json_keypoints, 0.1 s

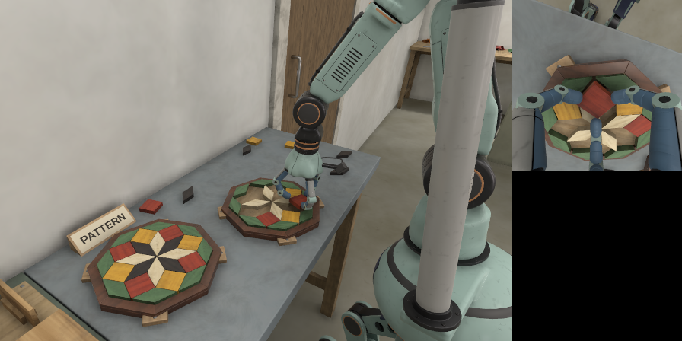R 257 114 40, 1 0 -100, -1 100 0, 47, tips 0 -31 134, 27 15 133, -28 15 134. Base. Camera -164 699 525, 62 -61 -49, -69 -72 3
{"arm": {"points": [256.5, 114.2, 159.8, 257.6, 81.1, 39.7, 256.6, 147.7, 39.8], "thumb": [0.0, -30.9, 134.1], "index": [27.1, 15.3, 133.4], "middle": [-28.2, 14.8, 133.7]}, "base": [0.0, 0.0, 0.000]}

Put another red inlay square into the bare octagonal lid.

{"arm": {"points": [253.3, 115.6, 157.8, 257.0, 88.6, 38.0, 254.9, 140.6, 37.6], "thumb": [0.0, -29.9, 133.7], "index": [21.9, 14.4, 131.5], "middle": [-23.0, 13.0, 132.0]}, "base": [0.0, 0.1, 0.000]}
